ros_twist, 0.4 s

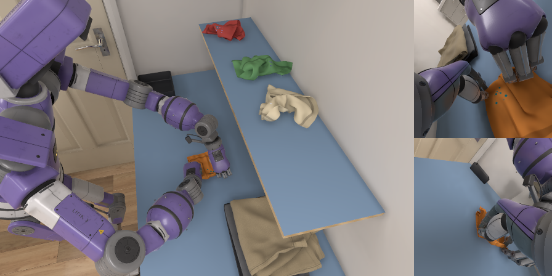R 472 -49 780, 22 24 -94, 5 96 26, 0, tips 16 44 122, 19 56 125, 3 58 126, -13 60 122. L 579 -46 780, 19 16 -97, -10 98 15, 0, tips 16 -40 124, 22 -55 124, 4 -55 126, -13 -60 122. Base. Camera 416 -625 1700, 13 64 -76, 97 -23 -3

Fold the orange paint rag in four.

right_twist: {linear: {x: 0.000, y: 0.000, z: 0.000}, angular: {x: 0.00, y: 0.00, z: 0.00}}
right_gripper: {position: 0.038}
right_thumb: {thumb_x: -0.015, thumb_y: -0.099, thumb_z: 0.023}
right_index: {index_x: 0.005, index_y: 0.075, index_z: 0.017}
right_middle: {middle_x: 0.001, middle_y: 0.039, middle_z: -0.001}
right_ring: {ring_x: 0.000, ring_y: 0.025, ring_z: 0.000}
left_twist: {linear: {x: 0.000, y: 0.000, z: 0.000}, angular: {x: 0.00, y: 0.00, z: 0.00}}
left_gripper: {position: 0.035}
left_thumb: {thumb_x: -0.008, thumb_y: 0.072, thumb_z: 0.008}
left_index: {index_x: 0.001, index_y: -0.067, index_z: 0.013}
left_middle: {middle_x: 0.000, middle_y: -0.040, middle_z: -0.001}
left_ring: {ring_x: 0.000, ring_y: -0.025, ring_z: 0.000}
cmd_vel: {linear: {x: 0.000, y: 0.000}, angular: {z: 0.000}}
